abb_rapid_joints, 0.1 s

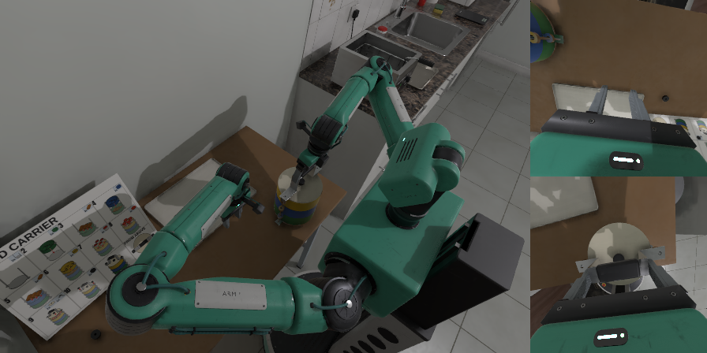R joints 110 37 -87 136 -77 90 -78, 373 -107 240, 13 1 -99, -5 -100 -1, 100. L joints 117 46 -111 127 -76 79 74, 446 179 183, 0 1 -100, 4 100 1, 41. Torso joints 577. Base. Camera 93 538 1034, 36 -52 -78, -76 -65 8
T_ROB_R: MoveAbsJ [109.6,37.4,-87.3,136.3,-76.5,89.6,-78.1], vmax, fine, tool0;
T_ROB_R: g_MoveTo 99.7;
T_ROB_L: MoveAbsJ [116.5,46.1,-110.5,126.7,-76.2,79.1,73.9], vmax, fine, tool0;
T_ROB_L: g_MoveTo 40.6;
Set_torso [576.6];
Set_base [0.0,0.0,0.0];

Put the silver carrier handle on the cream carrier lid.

T_ROB_R: MoveAbsJ [109.6,37.3,-88.3,136.4,-77.1,88.9,-78.2], vmax, fine, tool0;
T_ROB_R: g_MoveTo 89.7;
Set_base [0.1,-0.1,0.0];
